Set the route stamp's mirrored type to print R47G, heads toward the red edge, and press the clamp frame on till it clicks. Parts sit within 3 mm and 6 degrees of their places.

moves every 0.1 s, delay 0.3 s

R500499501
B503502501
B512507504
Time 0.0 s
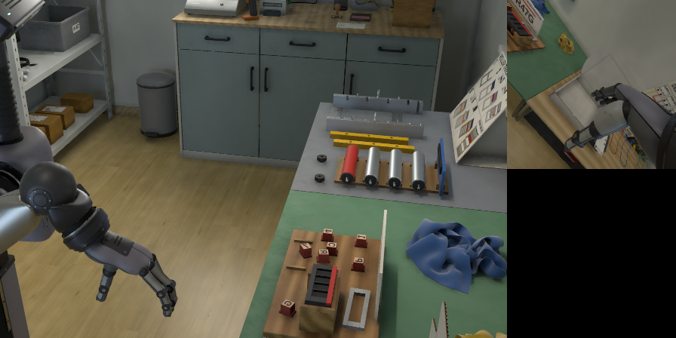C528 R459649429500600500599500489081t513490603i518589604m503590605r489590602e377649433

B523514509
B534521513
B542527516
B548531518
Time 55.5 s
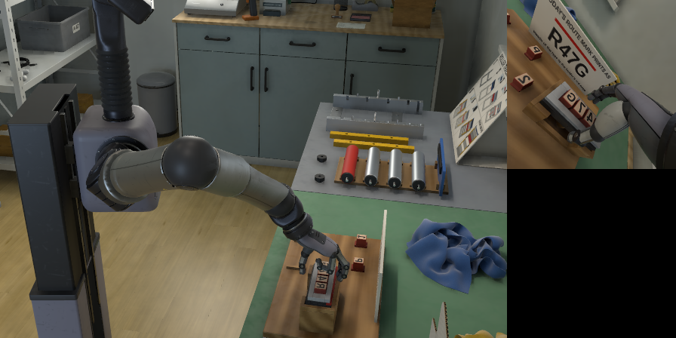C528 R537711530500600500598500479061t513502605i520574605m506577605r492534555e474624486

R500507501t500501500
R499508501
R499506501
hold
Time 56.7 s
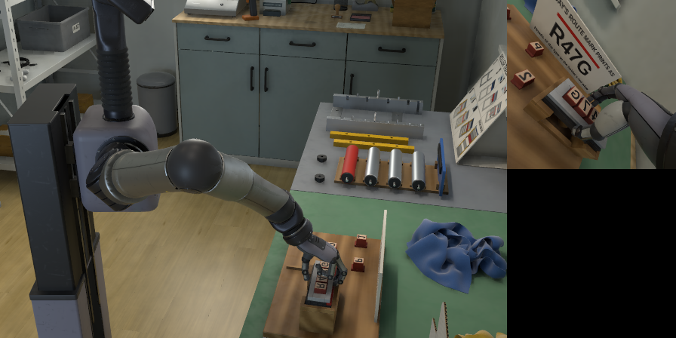C528 R537715530500600500598500479047t513509605i520569606m506569605r492534555e476626487

Rt501519496i499490498m500489497r500500498
Rt503532491i498483496m499483495
Rt503535489i498480496m499482495r500500497
Rt503535488i498480495m499481495
R499497501t503533490i498481496m500483496r500500498
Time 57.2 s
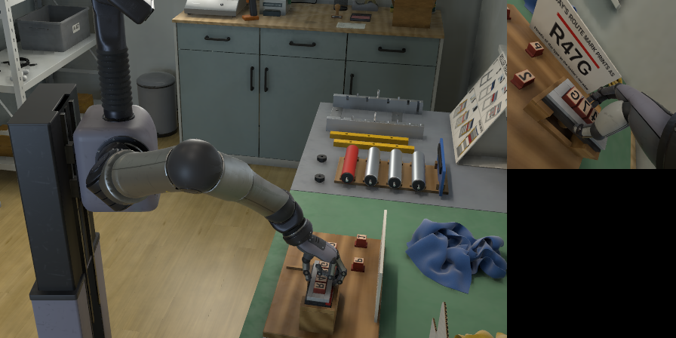C528 R537715530500600500598500479040t512513604i520566605m505566604r492534553e476626487

R499495501t503528492i499484497m500486496r500500498
R499495501t502521495i499488498m500489497r500500498
R499495501t501516497i499491499m500492498r500500498
Rt501511498i499493499m500494499r500500498
Rt501508499i500495500m500495500r500500498
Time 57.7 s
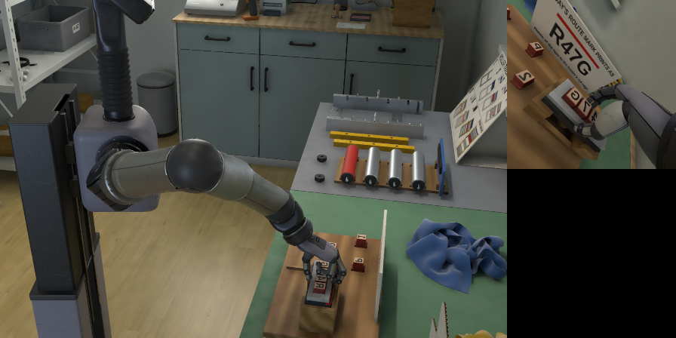C528 R537714530500600500598500479040t512513605i520566605m505566605r492534551e476625487

Rt500506500i500496500m500496500r500501498
Rt500508499i500494499r500501499
R499498501t501514498i499491499m499493498
Rt502522496i499488498m499489497r500501500
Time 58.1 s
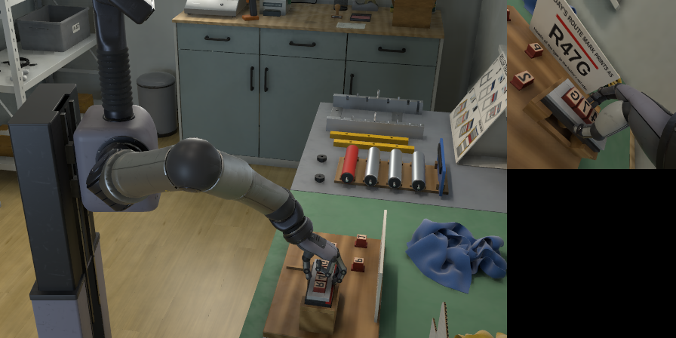C528 R537714530500600500598500479042t513512604i520566605m506567606r492534549e475625487

Rt502525494i499486497m499487496r500501499
R499500501i499487498m500488497
R499503501t502523495i499488498m500489497
R499504501t501512498i499494499m500494499
Rt500499500i499500500m499500500r500500501
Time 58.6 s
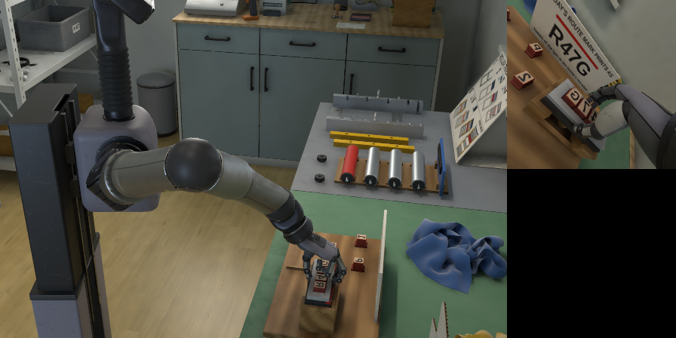C528 R537714530500600500598500479040t513512605i520565605m505566605r492536548e475625487

Rt500498500i500501500m500502500
Rt500497500i500503500m500503500
Rt500497500i500504500m500504500
Rt500493500i500508500m500507500r500499502
